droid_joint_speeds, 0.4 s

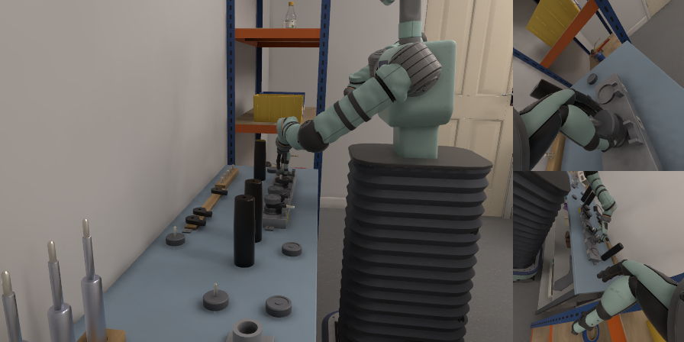R joints 82 143 -121 110 165 -61 -83, 170 -533 217, 0 0 -100, 70 71 0, 81, tips 13 -8 104, 18 84 106, 3 87 105. L joints 58 6 -67 76 62 -62 24, 402 -171 67, -1 0 -100, -35 94 0, 43, tips 13 -10 105, 18 -65 106, 3 -66 105. Torso joints 286. Base. Camera 280 1314 451, 15 -96 -25, -99 -15 1

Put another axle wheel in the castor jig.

[0.00, 0.00, 0.00, 0.00, 0.00, 0.00, 0.00, 0.00, 0.000, 0.000, 0.000, 0.000, 0.000, 0.000, 0.000, 0.000, 0.000, -0.04, -0.04, -0.03, -0.11, -0.05, 0.11, -0.09, 0.66, 0.000, 0.004, 0.000, 0.002, -0.002, 0.001, 0.000, 0.000, 0.000, 0.000, 0.000, 0.000, 0.000]
